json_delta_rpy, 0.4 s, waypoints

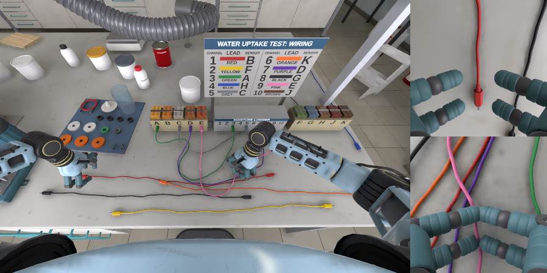R 375 -131 8, -19 22 -96, 76 64 0, 0, tips 19 -4 110, 19 6 110, -19 8 109, -19 -8 109. L 353 450 36, 0 0 -100, -100 3 0, 29, tips 19 22 109, 19 -23 109, -19 -22 109, -19 22 109. Base. Head 0 56. Camera 124 2 644, 55 0 -83, 0 -100 0

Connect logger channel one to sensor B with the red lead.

{"right": {"position": {"x": 0.6, "y": -0.1, "z": -7.2}, "rotation": {"roll": 0.0, "pitch": -0.3, "yaw": -0.1}, "grip": 0.14, "thumb": {"thumb_x": 0.0, "thumb_y": -12.9, "thumb_z": -0.3}, "index": {"index_x": 0.0, "index_y": 10.7, "index_z": -0.9}, "middle": {"middle_x": 0.0, "middle_y": 9.2, "middle_z": -0.1}, "ring": {"ring_x": 0.0, "ring_y": -10.0, "ring_z": -0.1}}, "left": {"position": {"x": 0.0, "y": -0.1, "z": 0.0}, "thumb": {"thumb_x": 0.0, "thumb_y": 0.0, "thumb_z": -0.1}, "index": {"index_x": 0.0, "index_y": 0.4, "index_z": -0.1}, "middle": {"middle_x": 0.0, "middle_y": -0.1, "middle_z": -0.1}, "ring": {"ring_x": 0.0, "ring_y": 0.1, "ring_z": -0.1}}, "head": {"pan": 0.1, "tilt": -0.1}}
